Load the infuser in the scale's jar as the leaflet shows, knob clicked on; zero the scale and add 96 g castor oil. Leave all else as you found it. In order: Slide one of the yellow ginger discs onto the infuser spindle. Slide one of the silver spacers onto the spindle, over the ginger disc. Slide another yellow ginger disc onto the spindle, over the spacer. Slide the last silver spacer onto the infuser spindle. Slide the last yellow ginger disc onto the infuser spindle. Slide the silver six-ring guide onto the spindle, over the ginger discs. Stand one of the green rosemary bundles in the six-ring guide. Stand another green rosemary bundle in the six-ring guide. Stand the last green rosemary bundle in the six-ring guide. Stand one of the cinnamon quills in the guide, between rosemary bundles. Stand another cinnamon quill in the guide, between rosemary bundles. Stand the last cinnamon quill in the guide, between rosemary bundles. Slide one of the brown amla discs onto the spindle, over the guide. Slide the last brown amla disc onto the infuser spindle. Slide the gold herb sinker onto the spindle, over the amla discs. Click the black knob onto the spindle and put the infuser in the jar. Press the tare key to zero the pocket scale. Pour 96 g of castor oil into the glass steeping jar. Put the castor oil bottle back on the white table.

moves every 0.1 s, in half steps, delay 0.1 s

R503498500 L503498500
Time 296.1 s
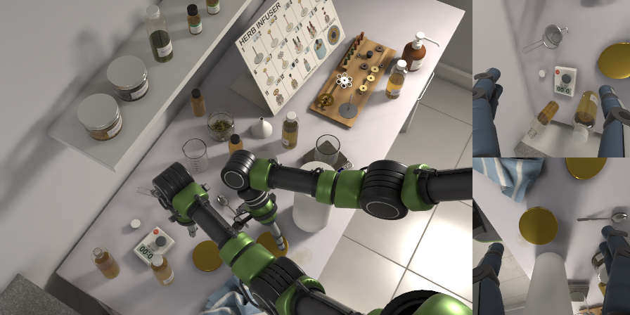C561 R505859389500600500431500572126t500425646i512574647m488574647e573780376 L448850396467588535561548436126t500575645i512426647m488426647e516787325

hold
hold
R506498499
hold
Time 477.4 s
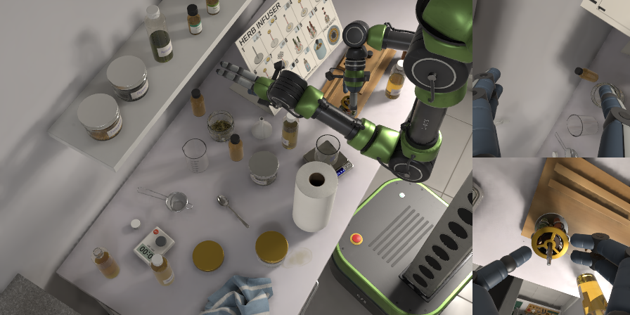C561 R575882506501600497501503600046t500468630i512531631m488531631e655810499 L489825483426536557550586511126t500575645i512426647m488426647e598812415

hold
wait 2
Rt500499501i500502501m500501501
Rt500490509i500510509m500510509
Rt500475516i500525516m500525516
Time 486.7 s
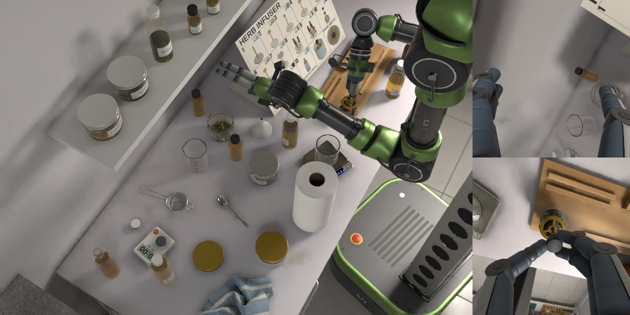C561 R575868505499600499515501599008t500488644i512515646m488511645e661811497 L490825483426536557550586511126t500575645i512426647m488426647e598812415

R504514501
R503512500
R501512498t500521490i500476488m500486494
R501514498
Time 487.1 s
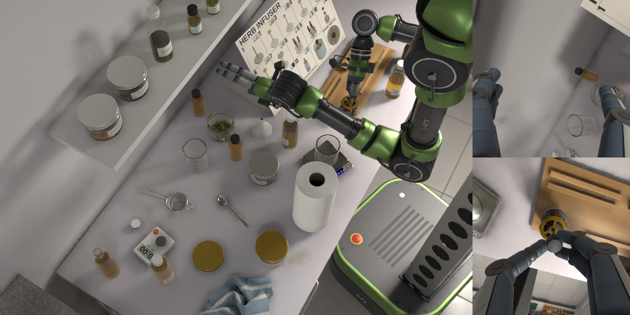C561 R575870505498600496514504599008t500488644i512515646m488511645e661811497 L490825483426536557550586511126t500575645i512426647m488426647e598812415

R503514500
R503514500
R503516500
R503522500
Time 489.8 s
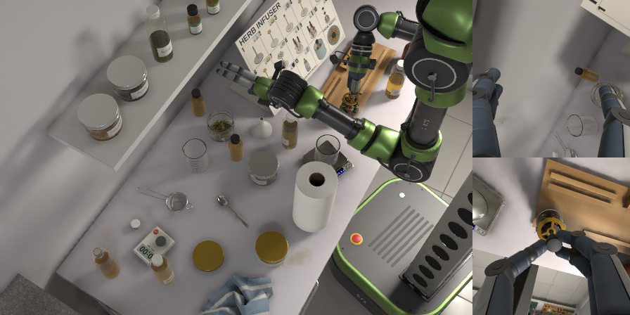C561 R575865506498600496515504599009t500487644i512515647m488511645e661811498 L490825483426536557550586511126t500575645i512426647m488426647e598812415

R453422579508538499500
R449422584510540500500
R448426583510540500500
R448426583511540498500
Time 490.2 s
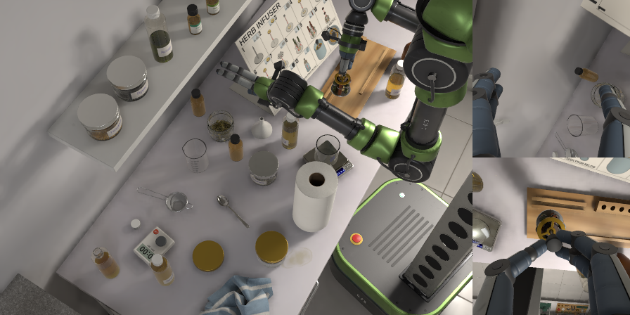C561 R568853518499600501534500594009t500487644i512515647m488512645e653810501 L489825483426536557550586511126t500575645i512426647m488426647e598812415

R451432578511538498500
R466450557508528499500
R483472530
hold
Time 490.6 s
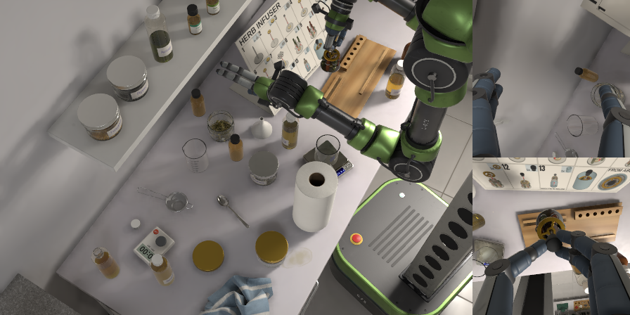C561 R559842531501600506553494584009t500487644i512515647m488512645e644807507 L489825483426536557550586511126t500575645i512426647m488426647e598812415

hold
hold
hold
hold
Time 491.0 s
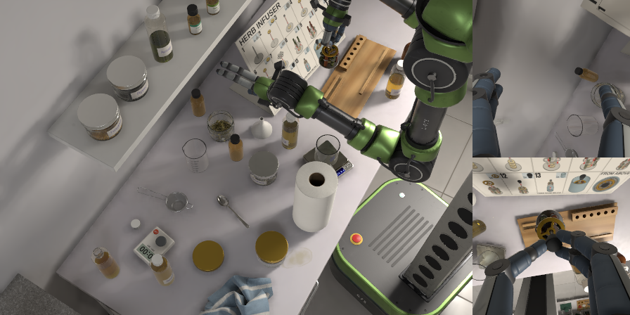C561 R559841533501600507555493583009t500487644i512515647m488512645e643807507 L490825483426536557550586511126t500575645i512426647m488426647e598812415

B500501499
Rt500522489 B499503497
B498506495
B497507495
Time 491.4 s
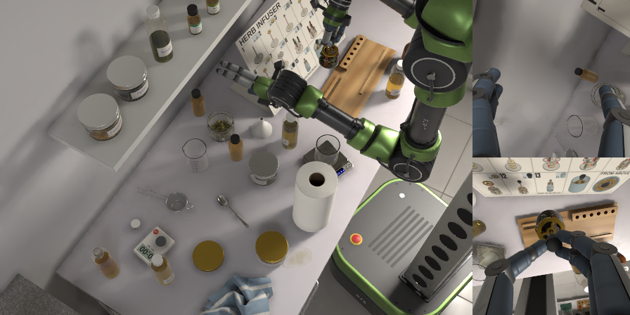C561 R559841533501600507556493583009t500487644i512515647m488512645e643807507 L489825484426536558550586510126t500575645i512426647m488426647e598812414

B498505496
hold
hold
B500501499
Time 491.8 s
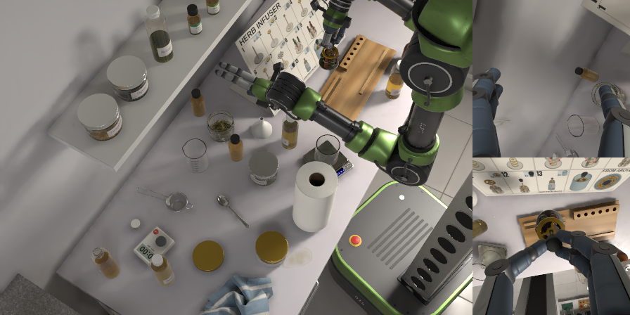C561 R559841531501600508556493582009t500487644i512515647m488511645e643807505 L489825483427536558550586510126t500575645i512426647m488426647e597812413

hold
B499501499
B499501499
B499502498
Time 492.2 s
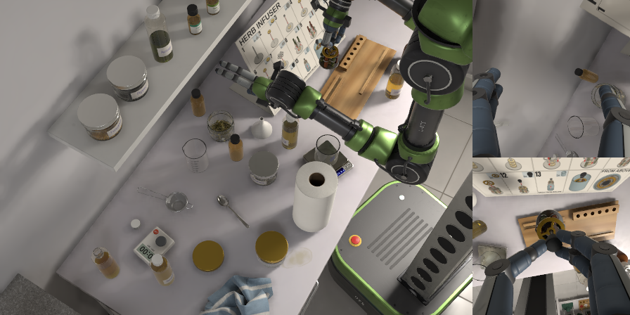C561 R559841532501600507557493582009t500487644i512515647m488511645e643807505 L489825484427536558550586510126t500575645i512426647m488426647e596812413

B499503498
B499503498
B499503497
B499503497
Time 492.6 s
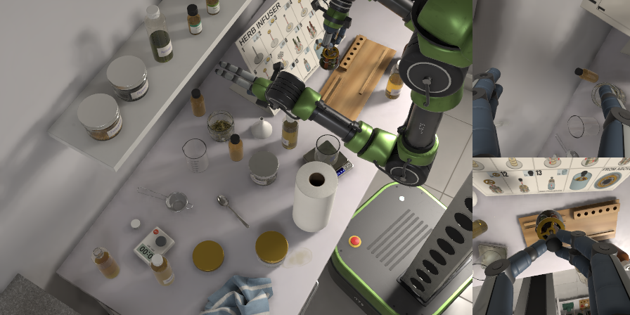C561 R559841531501600507557493582009t500487644i512515647m488511645e643807504 L489825483427536559550586510126t500575645i512426647m488426647e596812412

B499504497
B499504497
B499504496
B498504496
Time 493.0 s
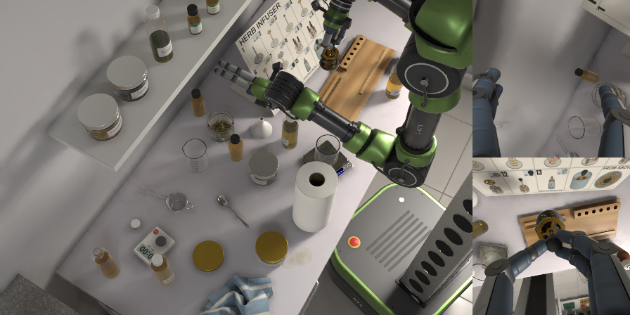C561 R559841530501600507558493581009t500487644i512515647m488511645e643807502 L488825483428536560550586509126t500575645i512426647m488426647e595812411

B498505496
B498505496
B498505496
B498505496
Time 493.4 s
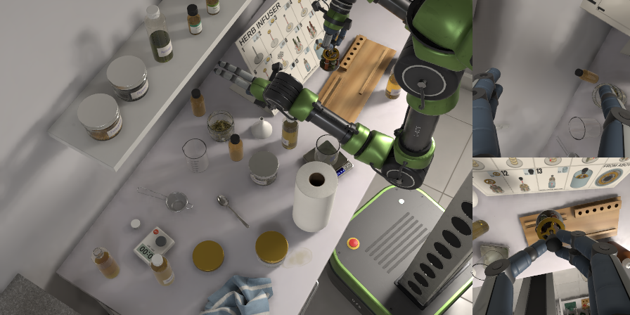C561 R559841529501600507559493581009t500487644i512515647m488511645e643807500 L488825483429536560550586508126t500575645i512426647m488426647e594812410

B498505495
Rt500521490 B499505495
B498505495
B498505496
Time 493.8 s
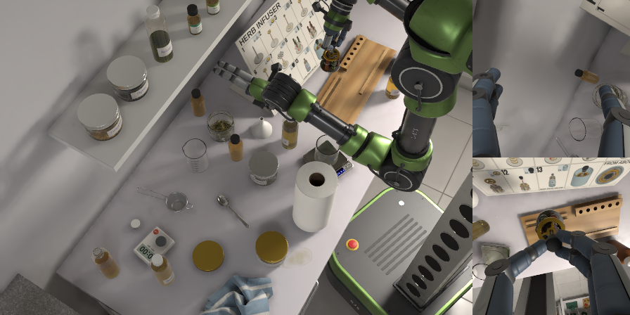C561 R559841529501600507560493580009t500487644i512515647m488511645e642807498 L487825483430536561550586508126t500575645i512426647m488426647e592812409

B498505496
B498506495
B498506495
B498505495
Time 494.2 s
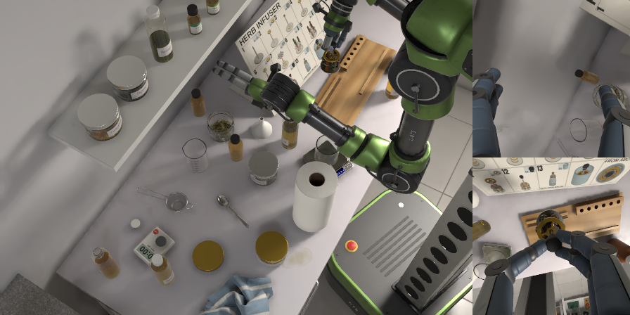C561 R559841528501600507561493579009t500487644i512515647m488511645e642807496 L487825483430536562550586507126t500575645i512426647m488426647e591812407

B498505496
B498505496
B499505496
B499505495
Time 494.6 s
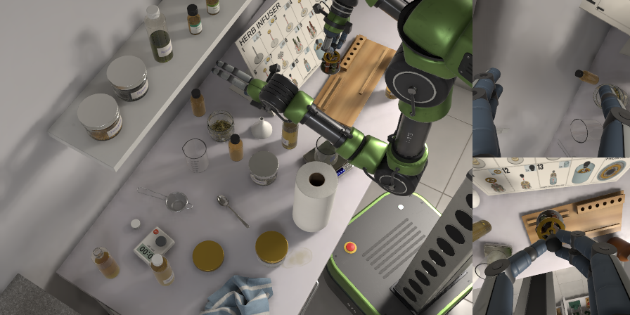C561 R559841526502600507562493578009t500487644i512515647m488511645e642807494 L487825483431536563551586506126t500575645i512426647m488426647e589812406

B498505495
B498504496
B498504497
B499504497
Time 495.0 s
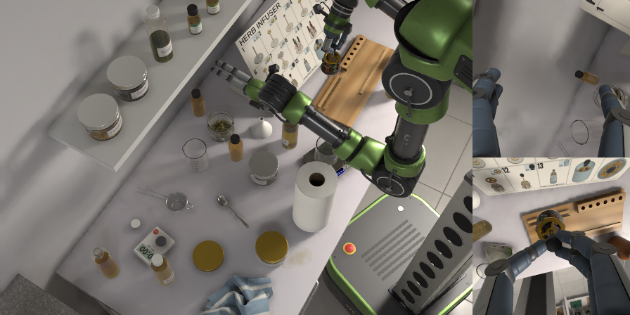C561 R559841526502600507563493577009t500487644i512515647m488511645e642807493 L486825483432536564551586506126t500575645i512426647m488426647e588812405

B499504497
B499504497
B498503497
B499503497
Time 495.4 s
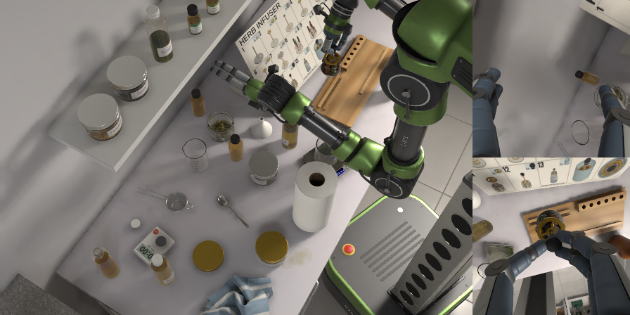C561 R559841525502600507564493577009t500487644i512515647m488511645e641807491 L486825483433536565551586505126t500575645i512426647m488426647e587812404

B499503497
hold
B499502498
hold
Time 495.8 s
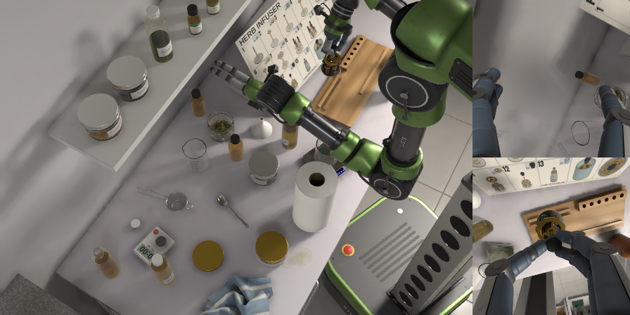C561 R560841525502600507564493576009t500487644i512515647m488511645e641807490 L486825483433536565551586505126t500575645i512426647m488426647e586812403

hold
B500501500
hold
B500501499
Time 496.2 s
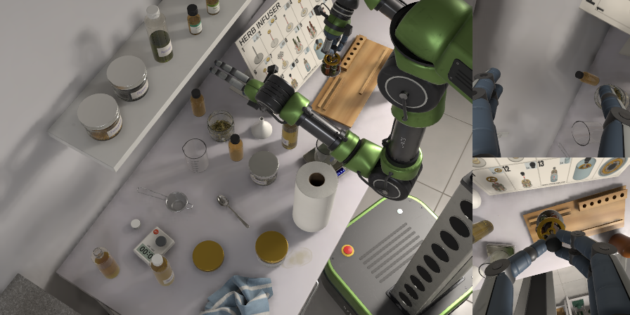C561 R560841524502600507564493576009t500487644i512515647m488511645e641807490 L485825483433536565551586505126t500575645i512426647m488426647e585812403

B499502498
B498505495
B497507494
B497507494
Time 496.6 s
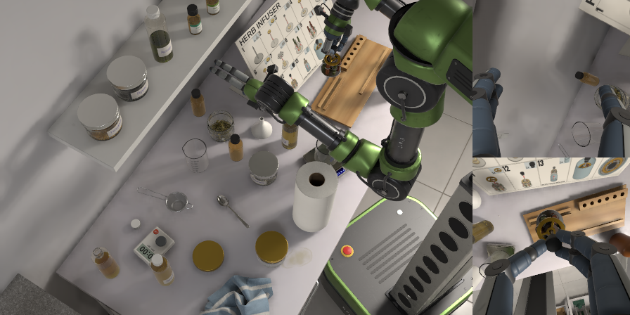C561 R560841524502600507565493576009t500487644i512515647m488511645e641807489 L485825484434536566551586504126t500575645i512426647m488426647e585812402

B498505495
hold
B500501499
hold
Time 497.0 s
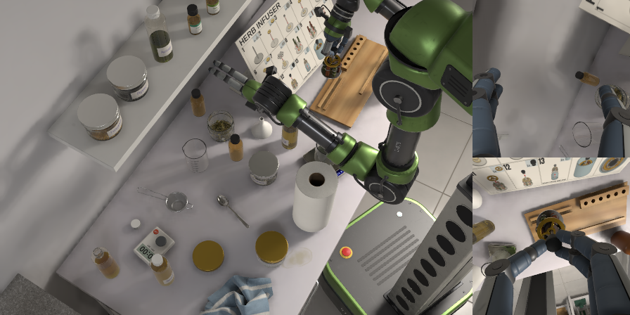C561 R560841523502600507566493575009t500487644i512515647m488511645e640807487 L485825483435536567551586504126t500575645i512426647m488426647e583812401

B500501500
B499501499
B499502498
hold
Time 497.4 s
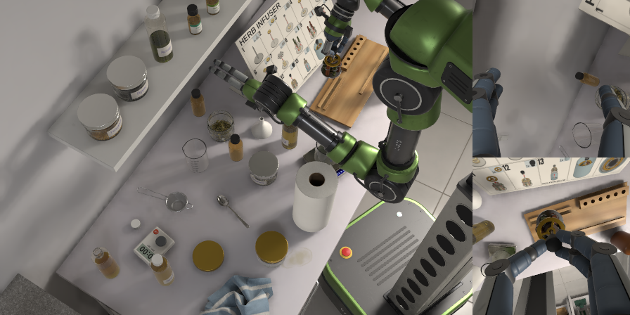C561 R560841523502600507566493575009t500487644i512515647m488511645e640807486 L485825484435536567551586504126t500575645i512426647m488426647e583812401

B499502498
B499503498
B499504497
B499503497
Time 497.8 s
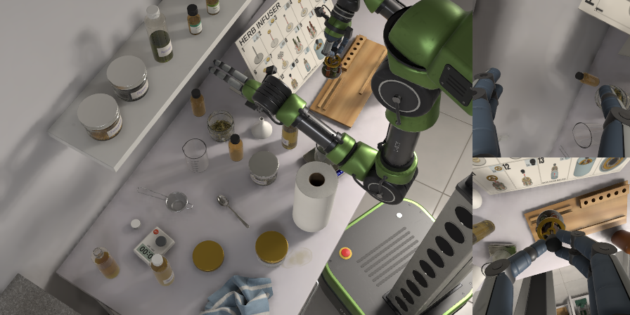C561 R560841522502600507567493574009t500487644i512515647m488511645e640807485 L485825484435536567551586503126t500575645i512426647m488426647e582812400

B499503497
B499504497
B498504497
B498504496
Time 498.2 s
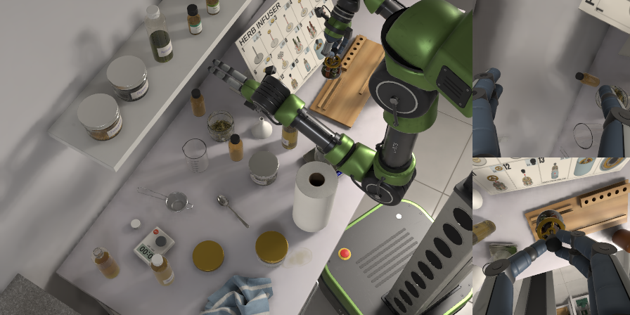C561 R560841522502600507567493574009t500487644i512515647m488511645e640807484 L484825484436536568551586503126t500575645i512426647m488426647e581812399

B498504496
B499505496
B498505496
Rt500521490i500478489m500481491 B498505496
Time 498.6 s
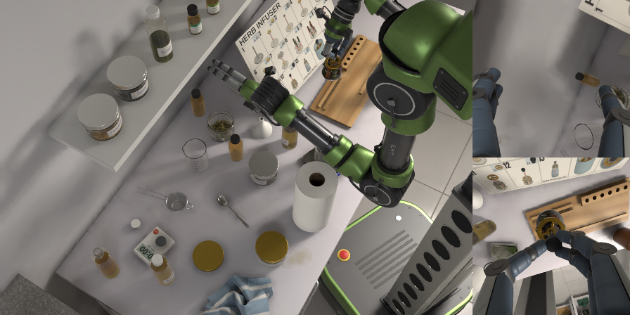C561 R560841521502600507568493573009t500487644i512515647m488511645e639807482 L484825484436536568551586502126t500575645i512426647m488426647e580812398

B498505495
B499505495
B498506495
B498506496
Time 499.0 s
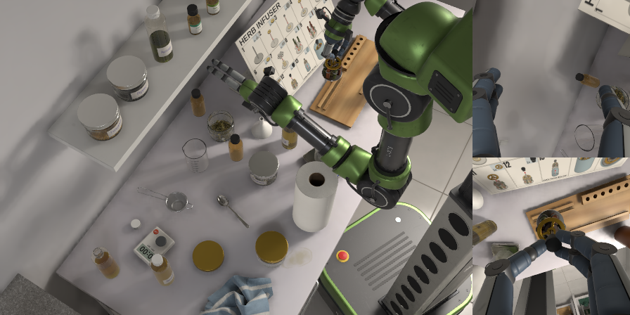C561 R560841520502600507569493572009t500487644i512514646m488511645e639807480 L483825484437536569551586502126t500575645i512426647m488426647e578812397

B498505496
B498505495
B498505495
B498506495
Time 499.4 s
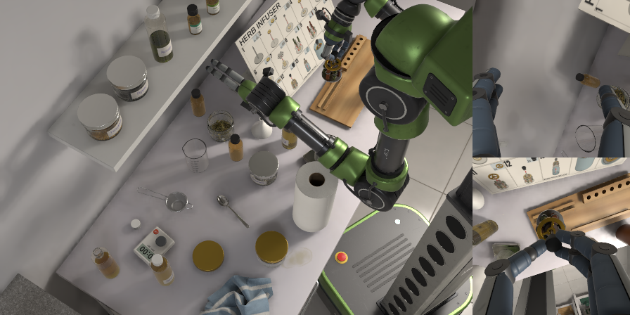C561 R560841519502600507570493571009t500487644i512514646m488511645e638807478 L483825484438536570551586501126t500575645i512426647m488426647e577812396

B498505496
B498505496
B498505496
B498505495
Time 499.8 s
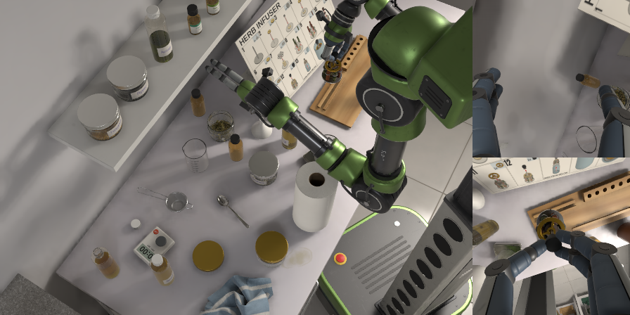C561 R560841518502600507571493570009t500487644i512514646m488511645e638807476 L482825484439536571551586500126t500575645i512426647m488426647e575812395

B499505495
B499505496
B498504497
B498504497
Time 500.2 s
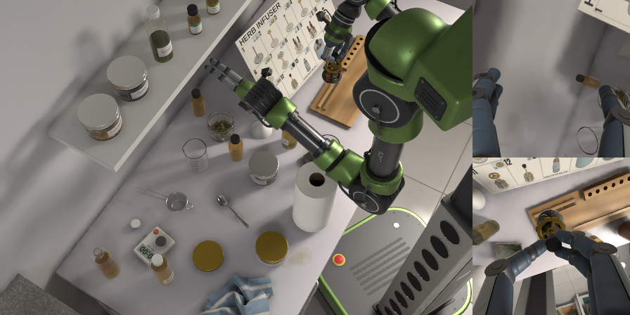C561 R560841517502600507572493569009t500487644i512514646m488511645e637807475 L482825484440536572551586500126t500575645i512426647m488426647e573812394

B499504496
B499504496
B499503497
B499503498
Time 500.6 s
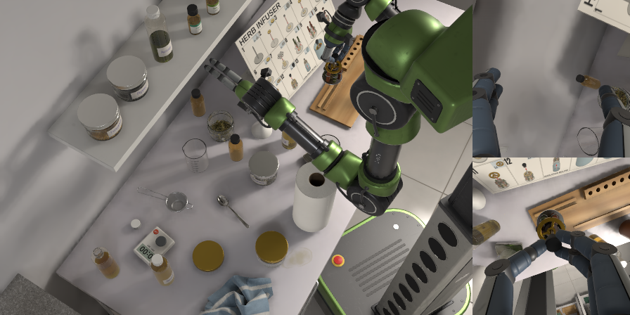C561 R560841517503600507572493569009t500487644i512514646m488511645e637807473 L482825484441536572551586499126t500575645i512426647m488426647e572812393

B499503498
B499502498
B499502498
hold
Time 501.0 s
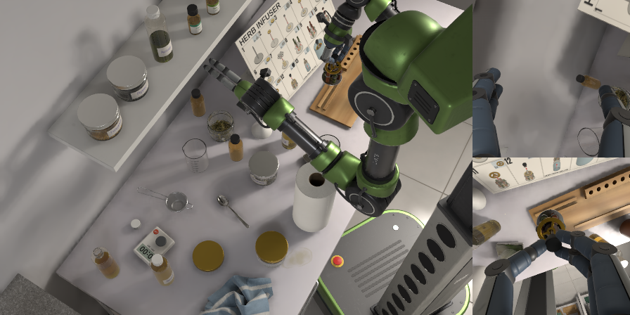C561 R560841516503600507573493568009t500487644i512514646m488511645e636807472 L481825484441536573551586499126t500575645i512426647m488426647e571812392

B499501499
hold
hold
B500501499
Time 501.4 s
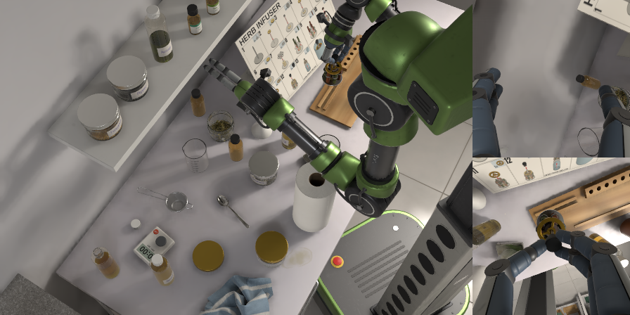C561 R560841516503600507573493568009t500487644i512514646m488511645e637807472 L481825484441536573551586499126t500575645i512426647m488426647e571812392

B499505496
B497508493
B497508493
B497507494
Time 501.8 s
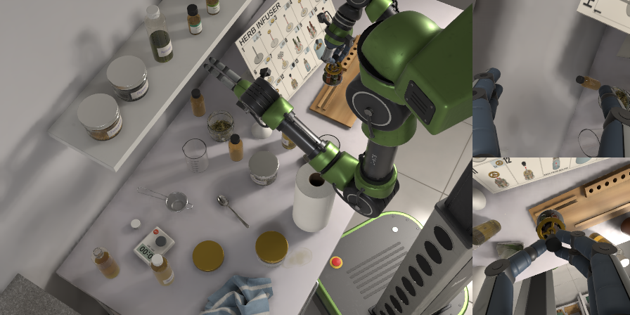C561 R560841515503600507574493567009t500487644i512514646m488511645e636807470 L481825485442536573551586498126t500575645i512426647m488426647e570812391

B492513488
B484524476
B476537464
B471546456
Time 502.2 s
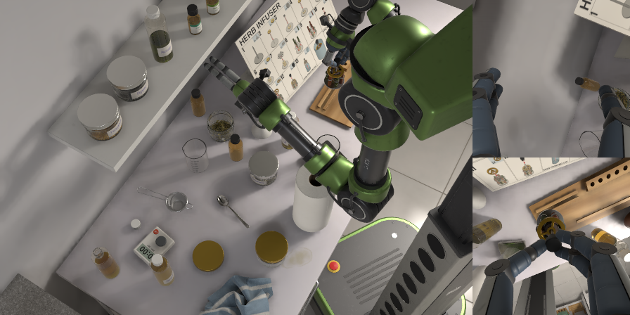C561 R562842512503600506577494563009t500487644i512514646m488511645e635807464 L482825485446536576550586495126t500575645i512426647m488426647e566812387

B469551451
B469551451
B471546455
B476538463
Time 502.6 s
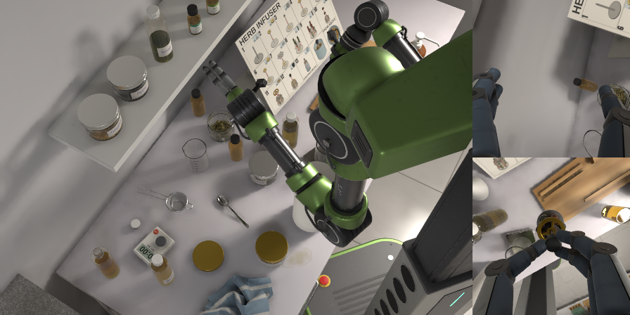C561 R564841494504600507586493551009t500487644i512514646m488511645e629807436 L480825480458535584550586488126t500575645i512426647m488426647e549812372

R507500507499500502500 B484526474
B492513487
B494506492
B487511485
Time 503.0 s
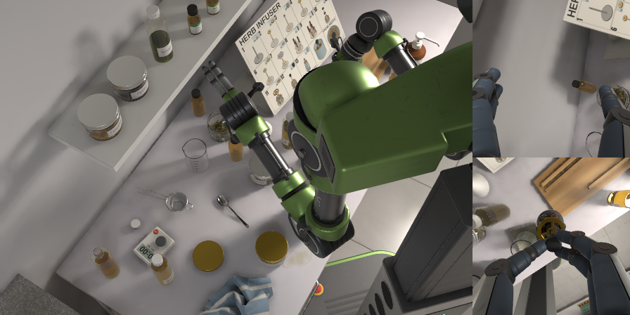C561 R564841490504600506588494547009t500487644i512514646m488511645e627807428 L480825480463536586549586486126t500575645i512426647m488426647e543812368

B475522471
B465533460
B458539453
B456542451
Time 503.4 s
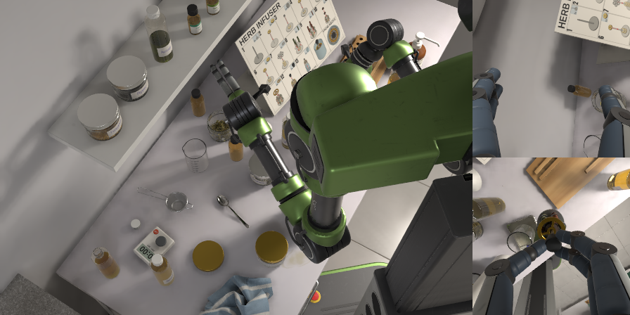C561 R570841481504600505592494538009t500487644i512514646m488511645e626807415 L485825478470536588547586481126t500575645i512426647m488426647e538812361

B457541451
B462536456
B471528465
B482517478
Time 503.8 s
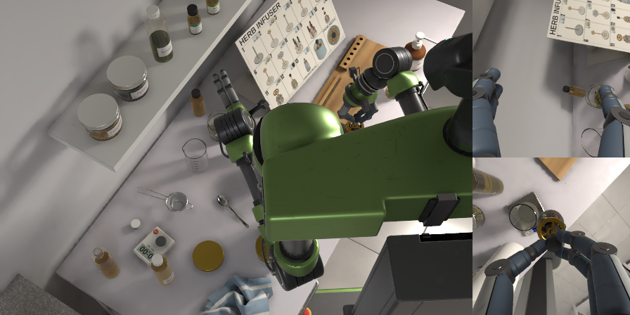C561 R571841461505600505596493526009t500487644i512514646m488511645e620807390 L487825470482535592545586475126t500575645i512426647m488426647e525812349

B493507490
hold
hold
hold
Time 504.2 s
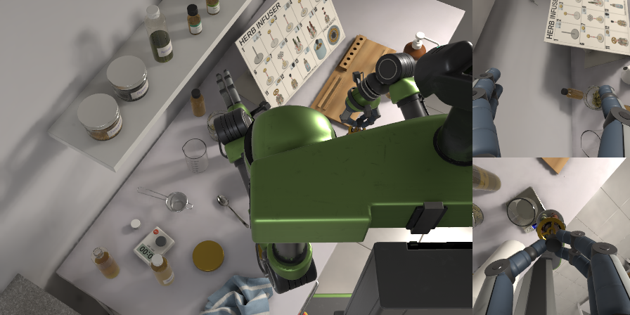C561 R573841459505600505597494523009t500487644i512514646m488511645e618807383 L489825470485536592544586474126t500575645i512426647m488426647e521812346

hold
hold
hold
hold
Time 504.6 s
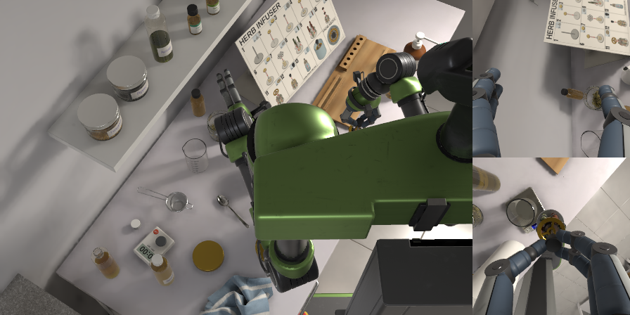C561 R573841459505600505597494523009t500487644i512514646m488511645e618807383 L488825470485536592544586474126t500575645i512426647m488426647e521812346

hold
hold
hold
hold
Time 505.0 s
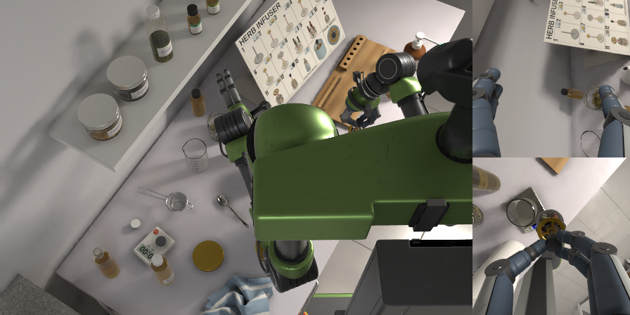C561 R573841459505600505597494523009t500487644i512514646m488511645e617807383 L489825471485536592544586474126t500575645i512426647m488426647e521812346

hold
hold
hold
R477504501
